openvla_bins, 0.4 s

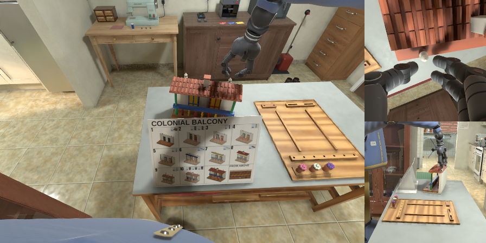R 240 -228 764, -12 49 87, -92 -39 10, 24, tips 0 -24 176, 15 23 178, -15 22 178. Base. Camera 1480, 0 -65 -76

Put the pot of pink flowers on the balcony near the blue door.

149 147 105 127 130 126 53 128 125 128 128 131 128 128 132 128 128 128 128
